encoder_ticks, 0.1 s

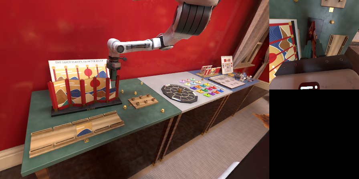R joints 40 71 -111 123 63 -84 -18, 731 125 205, 1 -1 -100, -96 -28 0, 16. Torso joints 600. Base. Camera -22 456 570, 72 -51 -47, -52 -85 13
2499,2858,789,3442,2761,1089,1841,16,600,0,0,2048

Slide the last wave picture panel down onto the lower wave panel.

2493,2908,855,3493,2838,1048,1867,16,599,0,0,2048
